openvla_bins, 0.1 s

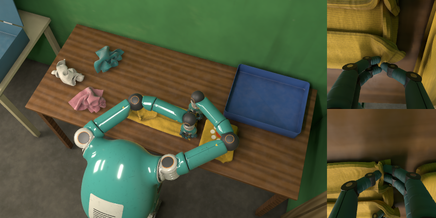R 193 43 1945, 4 45 89, 93 32 -20, 1, tips 0 -8 142, 12 10 145, -12 10 145. L 145 160 1889, 4 45 89, 94 29 -18, 0, tips 0 7 141, 12 -9 144, -12 -6 143. Base. Camera 1775, -3 -46 -89

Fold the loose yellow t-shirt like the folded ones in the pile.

127 125 122 128 128 128 0 128 128 128 128 128 128 128 128 128 127 125 123 128 128 128 0 128 128 128 128 128 128 128 128 128 128 128 128
